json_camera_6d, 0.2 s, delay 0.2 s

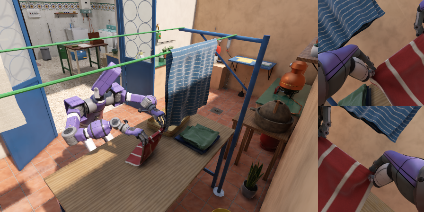R -91 234 1180, 51 83 21, 76 -33 -56, 0, tips 14 51 119, 23 61 126, 4 60 126, -12 52 122. L 25 143 1317, 37 93 4, -57 19 80, 0, tips 16 -47 121, 23 -56 126, 3 -54 124, -12 -48 122. Base. Camera 995, 4 -87 -50
{"right": {"position": [-0.091, 0.234, 1.180], "rotation": [0.394, -0.445, 0.805, 0.763, -0.329, -0.556], "gripper": 0.000, "thumb": [0.014, 0.051, 0.119], "index": [0.023, 0.061, 0.126], "middle": [0.004, 0.060, 0.126], "ring": [-0.012, 0.052, 0.122]}, "left": {"position": [0.025, 0.143, 1.317], "rotation": [-0.734, 0.321, -0.599, -0.568, 0.194, 0.800], "gripper": 0.000, "thumb": [0.016, -0.047, 0.121], "index": [0.023, -0.056, 0.126], "middle": [0.003, -0.054, 0.124], "ring": [-0.012, -0.048, 0.122]}, "base": [0.000, 0.000, 0.000]}

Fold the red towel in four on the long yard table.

{"right": {"position": [-0.074, 0.259, 1.184], "rotation": [0.363, -0.453, 0.814, 0.791, -0.313, -0.526], "gripper": 0.000, "thumb": [0.020, 0.075, 0.104], "index": [0.020, 0.034, 0.114], "middle": [0.005, 0.046, 0.119], "ring": [-0.012, 0.052, 0.122]}, "left": {"position": [0.036, 0.163, 1.323], "rotation": [-0.706, 0.330, -0.626, -0.607, 0.173, 0.776], "gripper": 0.000, "thumb": [0.021, -0.077, 0.102], "index": [0.019, -0.030, 0.114], "middle": [0.005, -0.043, 0.119], "ring": [-0.012, -0.049, 0.122]}, "base": [0.000, 0.000, 0.000]}
